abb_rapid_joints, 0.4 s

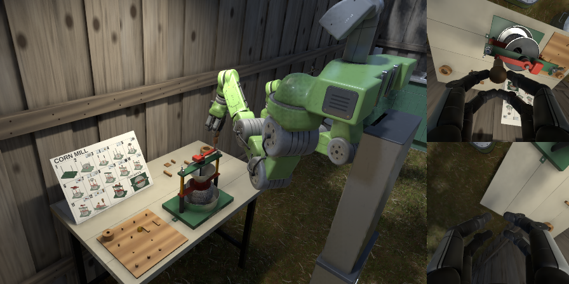R joints 23 -24 93 50 118 144 63, 458 -378 290, 8 -11 -99, 82 57 0, 19, tips 18 -18 146, 18 18 146, -18 18 146, -18 -18 146. L joints -33 21 75 19 42 -135 7, 565 -76 361, 21 4 -98, -27 96 -1, 25, tips 18 20 146, 18 -21 146, -18 -7 142, -18 5 141. Torso joints 813. Base. Camera -210 862 932, 56 -69 -46, -75 -66 7
T_ROB_R: MoveAbsJ [23.0,-24.5,92.5,50.0,118.1,144.4,63.2], vmax, fine, tool0;
T_ROB_R: g_MoveTo 19.4;
T_ROB_R: Set_thumb [18.2,-17.8,146.3];
T_ROB_R: Set_index [18.4,17.6,146.3];
T_ROB_R: Set_middle [-18.4,17.8,146.0];
T_ROB_R: Set_ring [-18.4,-17.6,146.5];
T_ROB_L: MoveAbsJ [-33.3,21.3,75.3,18.8,41.7,-135.4,6.5], vmax, fine, tool0;
T_ROB_L: g_MoveTo 24.9;
T_ROB_L: Set_thumb [18.2,20.3,146.2];
T_ROB_L: Set_index [18.4,-20.6,146.4];
T_ROB_L: Set_middle [-18.4,-6.9,141.7];
T_ROB_L: Set_ring [-18.4,4.7,141.2];
Set_torso [813.1];
Set_base [0.0,0.0,0.0];

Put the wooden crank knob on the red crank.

T_ROB_R: MoveAbsJ [23.0,-24.5,92.6,50.0,118.1,144.4,63.2], vmax, fine, tool0;
T_ROB_R: g_MoveTo 19.8;
T_ROB_R: Set_thumb [18.2,-17.9,146.3];
T_ROB_R: Set_index [18.4,17.9,146.3];
T_ROB_R: Set_middle [-18.4,18.0,146.1];
T_ROB_R: Set_ring [-18.4,-18.0,146.4];
T_ROB_L: MoveAbsJ [-33.1,20.5,73.8,20.0,40.4,-133.4,5.1], vmax, fine, tool0;
T_ROB_L: g_MoveTo 10.3;
T_ROB_L: Set_thumb [19.2,3.3,139.2];
T_ROB_L: Set_index [15.4,4.4,135.4];
T_ROB_L: Set_middle [-18.4,1.2,137.7];
T_ROB_L: Set_ring [-18.4,-4.1,137.1];
Set_base [-0.1,0.0,0.0];
